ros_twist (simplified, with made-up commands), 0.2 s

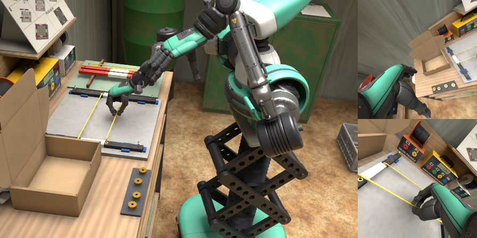R 537 -68 915, 7 -4 -100, 95 -31 8, 1, tips 15 39 124, 24 54 126, 6 56 125, -10 40 62, -22 40 56. L 413 323 1268, 0 0 -100, -100 0 0, 96, tips 15 12 123, 21 -106 124, 4 -106 125, -13 -107 122, -28 -104 102. Base. Camera 589 1151 1701, -20 -81 -55, -98 18 9

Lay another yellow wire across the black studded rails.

right_twist: {linear: {x: 0.002, y: 0.000, z: -0.013}, angular: {x: -0.01, y: -0.04, z: -0.05}}
right_gripper: {position: 0.000}
right_thumb: {thumb_x: 0.000, thumb_y: 0.000, thumb_z: 0.000}
right_index: {index_x: 0.000, index_y: 0.000, index_z: 0.000}
right_middle: {middle_x: 0.000, middle_y: 0.000, middle_z: 0.000}
right_ring: {ring_x: 0.000, ring_y: 0.000, ring_z: 0.000}
right_little: {little_x: 0.000, little_y: 0.000, little_z: 0.000}
left_twist: {linear: {x: 0.000, y: 0.000, z: 0.000}, angular: {x: 0.00, y: 0.00, z: 0.00}}
left_gripper: {position: 0.096}
left_thumb: {thumb_x: 0.000, thumb_y: 0.000, thumb_z: 0.000}
left_index: {index_x: 0.000, index_y: 0.000, index_z: 0.000}
left_middle: {middle_x: 0.000, middle_y: 0.000, middle_z: 0.000}
left_ring: {ring_x: 0.000, ring_y: 0.000, ring_z: 0.000}
left_little: {little_x: 0.000, little_y: 0.000, little_z: 0.000}
cmd_vel: {linear: {x: 0.000, y: 0.000}, angular: {z: 0.00}}
